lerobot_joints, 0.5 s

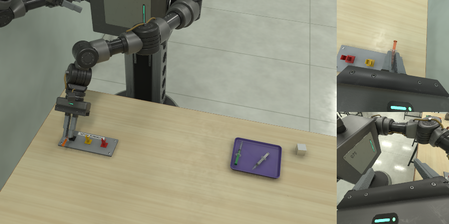R joints 88 34 -22 118 -83 47 -99, 352 -113 1162, -29 82 -49, 87 44 21, 110. L joints 101 -7 -99 46 -65 -20 -37, 782 15 917, 68 3 -73, 5 -100 0, 9. Torso joints 576. Camera 1649 591 2026, -69 -18 -71, -28 96 3
{"right_j1.pos": 88.3, "right_j2.pos": 33.9, "right_j3.pos": -21.8, "right_j4.pos": 117.8, "right_j5.pos": -82.6, "right_j6.pos": 47.1, "right_j7.pos": -99.2, "right_grip.pos": 100, "left_j1.pos": 100.9, "left_j2.pos": -6.5, "left_j3.pos": -98.8, "left_j4.pos": 45.7, "left_j5.pos": -64.9, "left_j6.pos": -20.3, "left_j7.pos": -37.2, "left_grip.pos": 8, "t1.pos": 576.2}

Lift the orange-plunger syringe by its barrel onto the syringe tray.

{"right_j1.pos": 88.3, "right_j2.pos": 33.9, "right_j3.pos": -21.9, "right_j4.pos": 117.8, "right_j5.pos": -82.6, "right_j6.pos": 47.1, "right_j7.pos": -99.2, "right_grip.pos": 100, "left_j1.pos": 103.0, "left_j2.pos": -7.1, "left_j3.pos": -97.9, "left_j4.pos": 44.2, "left_j5.pos": -66.7, "left_j6.pos": -18.8, "left_j7.pos": -38.0, "left_grip.pos": 0, "t1.pos": 576.2}
